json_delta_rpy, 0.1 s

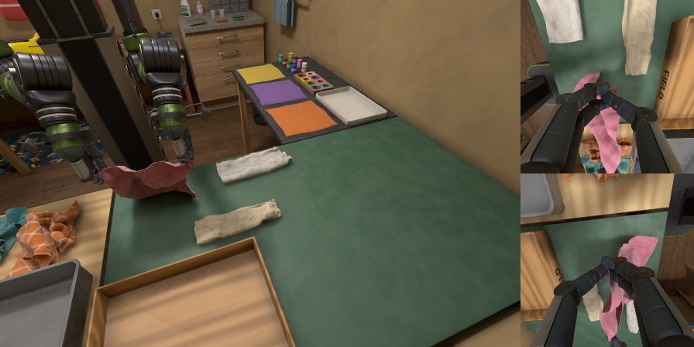R 577 87 209, -1 0 -100, -100 1 1, 0, tips 0 -6 145, 12 0 146, -12 5 148. L 578 297 209, 0 0 -100, 99 -14 0, 0, tips 0 0 143, 12 -5 147, -12 1 146. Base. Camera 1090 342 600, -68 21 -70, 33 94 -4

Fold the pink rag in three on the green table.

{"right": {"position": {"x": 0.1, "y": 0.0, "z": 6.3}}, "left": {"position": {"x": -0.2, "y": -0.1, "z": 6.1}}}
